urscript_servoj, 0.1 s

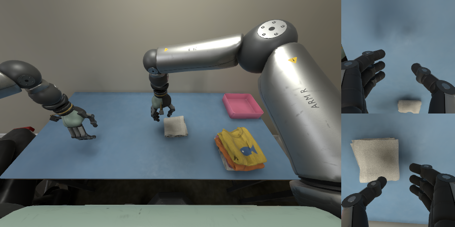R joints 112 -1 -113 82 -72 24 75, 532 48 129, 0 -3 -100, -13 99 -3, 41, tips 0 -30 145, 23 29 147, 0 29 146, -23 29 147. L joints 128 74 -128 115 -80 15 -51, 437 396 123, 1 -14 -99, 100 0 1, 48, tips 0 34 145, 23 -32 147, 0 -32 147, -23 -32 147. Torso joints 658. Base. Head 0 49. Camera 133 10 602, 66 0 -75, 0 -100 1
servoj([1.9461, -0.0160, -1.9647, 1.4336, -1.2479, 0.4184, 1.3053]) # right
rq_move(171) # right
set_thumb([0.000, -0.030, 0.145]) # right
set_index([0.023, 0.029, 0.147]) # right
set_middle([0.000, 0.029, 0.146]) # right
set_ring([-0.023, 0.029, 0.147]) # right
servoj([2.2400, 1.2864, -2.2289, 2.0071, -1.3926, 0.2542, -0.8835]) # left
rq_move(158) # left
set_thumb([0.000, 0.034, 0.145]) # left
set_index([0.023, -0.032, 0.147]) # left
set_middle([0.000, -0.032, 0.147]) # left
set_ring([-0.023, -0.032, 0.147]) # left
set_torso([0.658])
set_base([0.000, 0.000, 0.0000])
set_head([0.0021, 0.8493])

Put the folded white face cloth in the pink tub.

servoj([1.9458, -0.0111, -1.9644, 1.4365, -1.2465, 0.4171, 1.3049]) # right
set_index([0.023, 0.028, 0.147]) # right
set_middle([0.000, 0.028, 0.146]) # right
servoj([2.2398, 1.2830, -2.2281, 2.0093, -1.3924, 0.2537, -0.8788]) # left
rq_move(157) # left
set_thumb([0.000, 0.033, 0.145]) # left
set_base([0.000, 0.000, 0.0003])
set_head([0.0046, 0.8503])
